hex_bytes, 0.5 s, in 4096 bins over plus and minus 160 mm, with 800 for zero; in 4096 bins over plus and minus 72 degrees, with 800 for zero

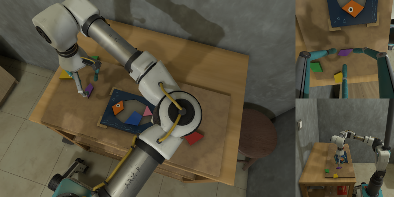R -210 660 346, 0 100 -1, -80 0 -60, 55, tips 0 -34 199, 29 17 200, -29 17 200. Base. Camera 734, 2 92 40, 100 -3 0

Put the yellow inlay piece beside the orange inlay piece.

34F9348C78007FB635AF1800800800800800800800800800800800800
